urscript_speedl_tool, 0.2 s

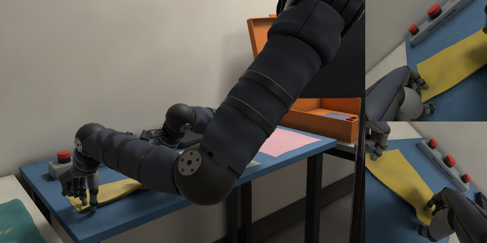R -106 424 936, 0 100 0, -73 0 68, 19, tips 15 23 124, 15 70 125, 6 44 75, -10 41 66, -22 39 59. L -259 425 824, 0 100 0, 64 0 -77, 18, tips 15 -23 124, 15 -70 125, 6 -44 74, -10 -40 66, -21 -39 60. Base. Camera 441, -1 26 96, 100 6 0

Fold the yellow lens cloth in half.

speedl(in_tool([0.001, 0.001, 0.004, 0.00, 0.00, 0.00]), a=5) # right
rq_move(204) # right
set_thumb([0.000, 0.000, 0.000]) # right
set_index([0.000, 0.000, 0.000]) # right
set_middle([0.000, 0.000, 0.000]) # right
set_ring([0.000, 0.000, 0.000]) # right
set_little([0.000, 0.000, 0.000]) # right
speedl(in_tool([0.000, 0.000, 0.000, 0.00, 0.00, 0.00]), a=5) # left
rq_move(206) # left
set_thumb([0.000, 0.000, 0.000]) # left
set_index([0.000, 0.000, 0.000]) # left
set_middle([0.000, 0.000, 0.000]) # left
set_ring([0.000, 0.000, 0.000]) # left
set_little([0.000, 0.000, 0.000]) # left
set_base([0.000, 0.000, 0.00])
